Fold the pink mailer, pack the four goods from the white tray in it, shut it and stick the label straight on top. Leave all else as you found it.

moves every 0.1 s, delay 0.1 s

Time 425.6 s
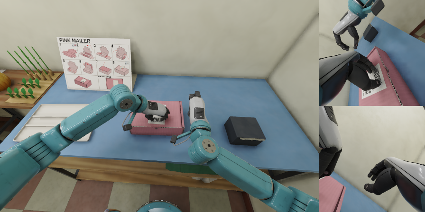C549 R531605343509562578507421561022t515528624i521565625m504566625e588606252 L494622336500597526401504485032t514476624i521430625m504429625e412589283 E500550

Rt501487500i500513500m500512500 L485476501t501509500i500491500m500493500
L472476501t499504500i500497500
Rt500496500 L464477502i500501500
L462479503
L461483504
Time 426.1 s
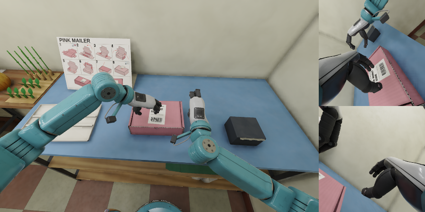C550 R531605343508562578507421561049t515515624i521579625m504579625e588606252 L482610336501596526401505485051t515486624i521420625m504421625e404584282 E500550

L460487504
L459488504
L461489504
L476493503
hold
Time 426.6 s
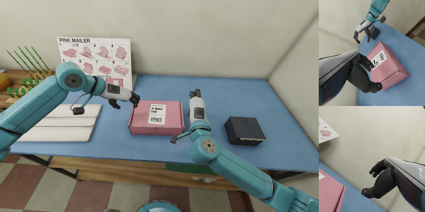C550 R531605343508562578507421561050t515514624i521579625m504579625e588606252 L461603338501596526401505485050t515486624i521420625m504421625e390578276 E500550

hold
hold
hold
hold
hold
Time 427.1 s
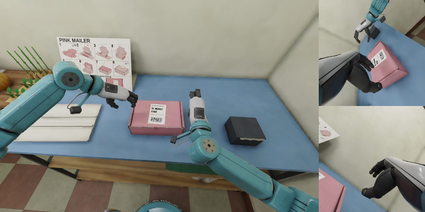C550 R531605343509562578507421561050t515514624i521579625m504579625e588606252 L461603338501597526401505485050t515486624i521420625m504421625e389577276 E500550

hold
hold
hold
hold
hold
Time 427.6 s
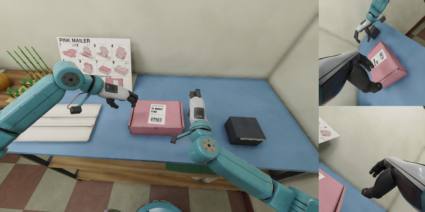C550 R531605343509562578507421561050t515514624i521579625m504579625e588606252 L461603338501597526401504485050t515486624i521420625m504421625e389577276 E500550

done
